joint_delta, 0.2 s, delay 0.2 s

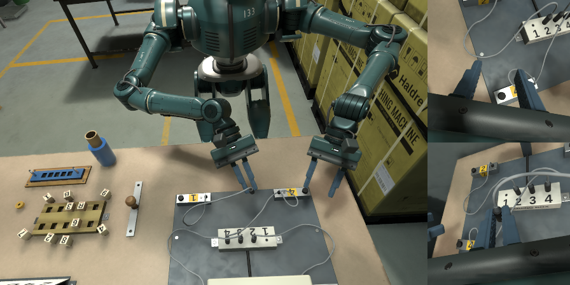R joints 76 21 -77 87 -141 58 66, 637 11 941, 73 33 -60, 24 -94 -24, 11. L joints 88 45 -91 86 -99 48 15, 636 187 915, 55 -33 -77, -49 -87 2, 50. Torso joints 322. Base. Camera 956 -38 1493, -65 -5 -76, 2 100 -9

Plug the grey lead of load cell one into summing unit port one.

R490486460467459405406489 B500500500
